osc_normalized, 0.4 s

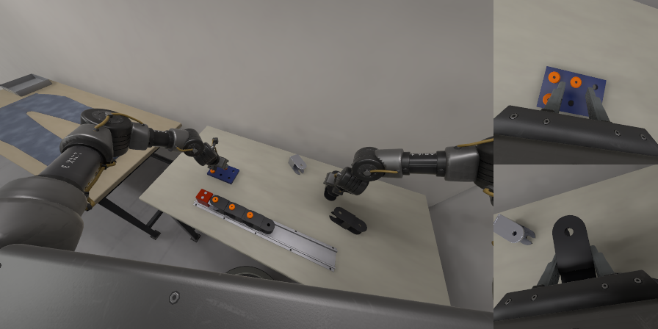R 549 -332 112, 47 -18 -86, -34 -94 1, 52. L 632 199 71, 45 -14 -88, -29 -96 0, 39. Base. Camera 124 9 745, 61 7 -79, 12 -99 0

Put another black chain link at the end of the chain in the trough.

[-0.245, 0.258, -0.004, 0.001, -0.005, 0.469, 0.30, 0.000, 0.000, 0.000, 0.000, 0.000, 0.000, 0.28, 0.000, 0.000, 0.000]
